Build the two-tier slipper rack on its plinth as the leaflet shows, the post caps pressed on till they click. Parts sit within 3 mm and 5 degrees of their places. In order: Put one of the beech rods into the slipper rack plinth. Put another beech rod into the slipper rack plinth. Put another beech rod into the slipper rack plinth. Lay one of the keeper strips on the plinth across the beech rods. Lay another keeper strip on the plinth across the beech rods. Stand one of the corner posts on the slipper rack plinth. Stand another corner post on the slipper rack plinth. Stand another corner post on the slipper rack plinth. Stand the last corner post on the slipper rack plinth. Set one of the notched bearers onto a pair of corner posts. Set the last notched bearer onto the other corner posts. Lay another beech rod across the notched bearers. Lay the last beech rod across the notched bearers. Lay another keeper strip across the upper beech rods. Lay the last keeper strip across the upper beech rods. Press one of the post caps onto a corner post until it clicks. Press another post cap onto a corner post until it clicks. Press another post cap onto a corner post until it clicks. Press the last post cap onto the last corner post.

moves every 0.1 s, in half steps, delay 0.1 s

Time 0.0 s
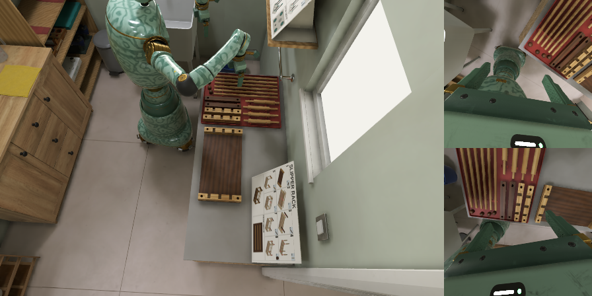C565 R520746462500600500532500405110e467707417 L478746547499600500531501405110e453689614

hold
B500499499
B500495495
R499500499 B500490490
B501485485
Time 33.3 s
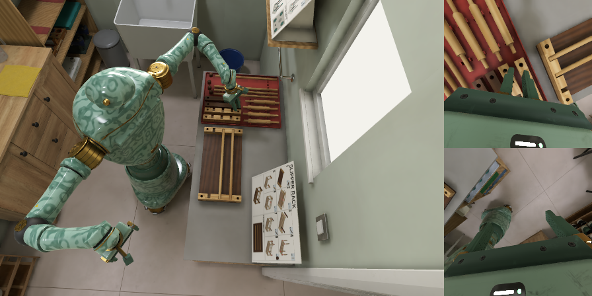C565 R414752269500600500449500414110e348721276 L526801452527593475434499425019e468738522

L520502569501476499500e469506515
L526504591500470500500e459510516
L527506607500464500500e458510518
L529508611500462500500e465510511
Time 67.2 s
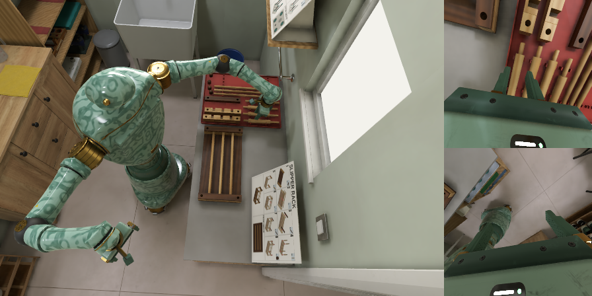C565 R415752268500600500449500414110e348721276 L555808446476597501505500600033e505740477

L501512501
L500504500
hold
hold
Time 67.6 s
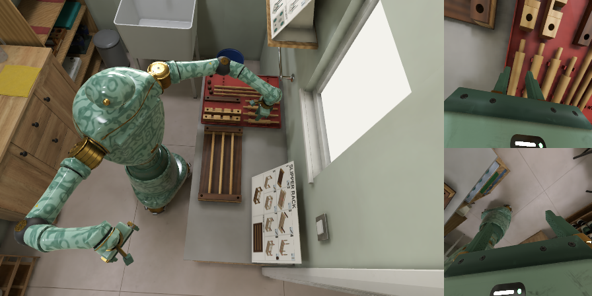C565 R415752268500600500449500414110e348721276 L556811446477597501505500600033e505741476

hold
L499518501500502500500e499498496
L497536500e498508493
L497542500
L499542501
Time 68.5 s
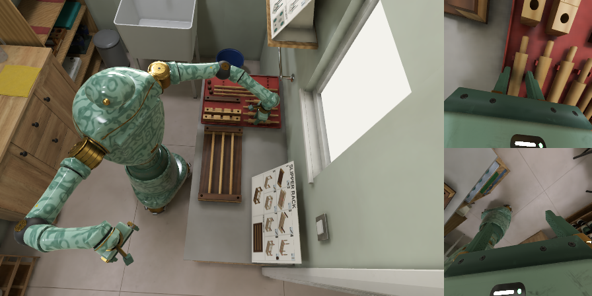C565 R415752268500600500449500414110e348721276 L556823447477597501506500600033e505746473

hold
L499500501500500500467
hold
hold
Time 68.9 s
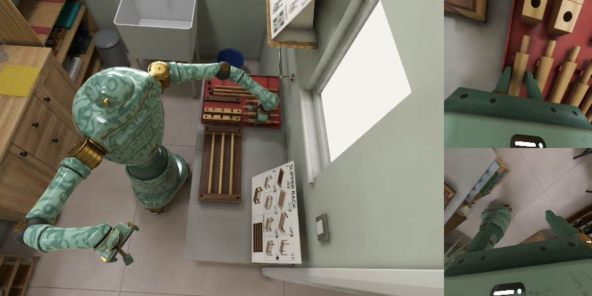C565 R414752268500600500449500414110e348721276 L556823447477597501506500600023e505747473

hold
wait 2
L500472500
L499444499501500499500
L497428486500502494500
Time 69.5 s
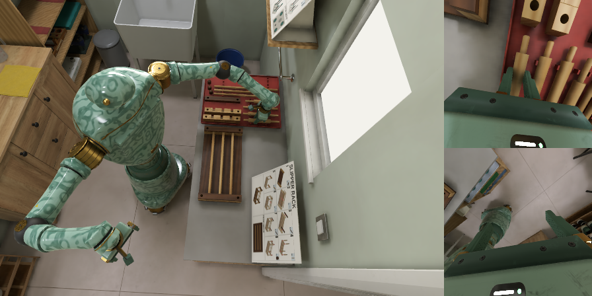C565 R415752268499600500449500414110e348721276 L556822446477597501506500600023e505746474

L492426473498502490500
L491444466498504487500
L491466461498504484500
L489472442497506477500e496476513
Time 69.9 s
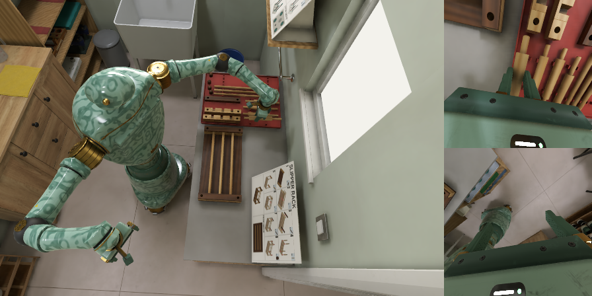C565 R414752268500600500449500414110e348721276 L554807441486599502509500600023e504738480

L484468424497508472500
L482470424497506472500
L485478438495506476500
L488484444495506479500
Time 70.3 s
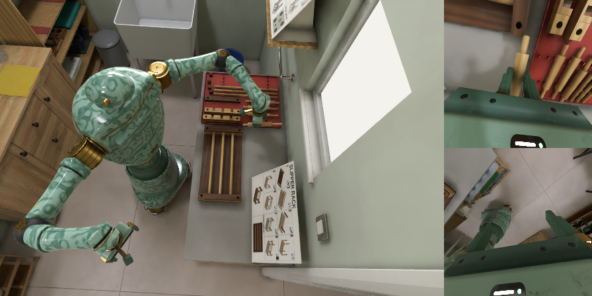C565 R414752268500600500449500414110e348721276 L551802426505600500513499599023e504734481

L485486441495506479500
L482484424494506472500
L477482408492508465500
L477484403491510463500
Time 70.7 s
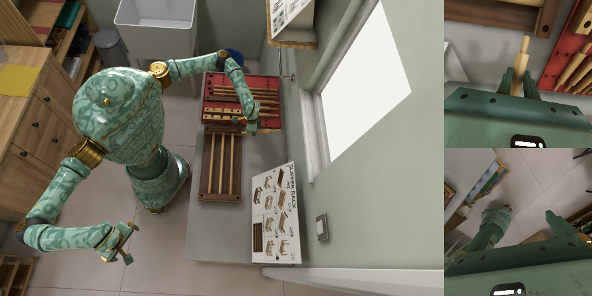C565 R415752269499600500449499414110e348721276 L549799414521598497517500599023e504733479

L476486401491510463500e512494453
L475486399489510462500e513494438
L475484399489510462500
L474482400489510462500
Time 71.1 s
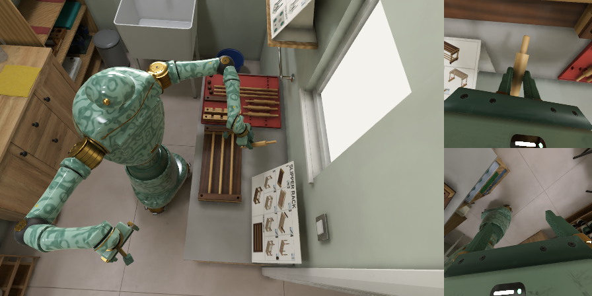C565 R415752268499600500449499414110e348721276 L543796390549586488525500597023e507732468

L473482399489510462500
L474484400488510463500
L473486402488508463500
L471488400488508463500
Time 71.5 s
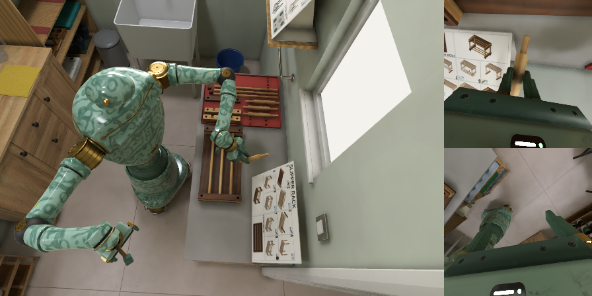C565 R415752268499600500449499414110e348721276 L539793371567572479531499595023e508734452

L473488402487510465500
L471488400485510464500
L471488403485508464500
L471490406487508465500e466528414
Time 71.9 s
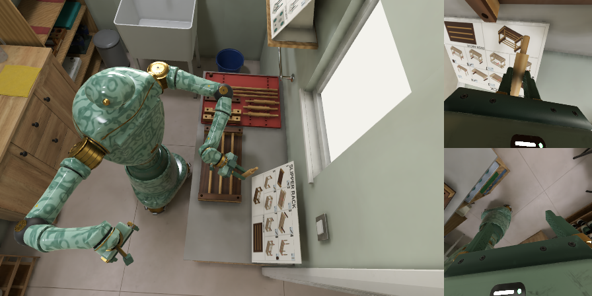C565 R415752268499600500449499414110e348721276 L533790346582546467538499593023e505740433

L473494416487508468500e463524423
L479510435491508475500
L485528458494506483500
L495530482497502492500
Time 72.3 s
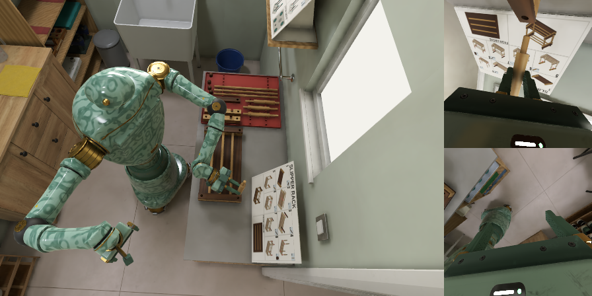C565 R414752268500600500449500414110e348721276 L528791329588525459543498590023e498746416

L500526497
L503514503
L500506503
hold
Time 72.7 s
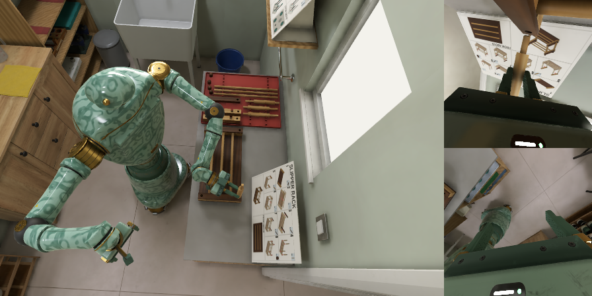C565 R415752268500600500449500414110e348721276 L527795328588523458543498590023e495750413

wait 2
L501500501
L503504503
L501508501
L500510500
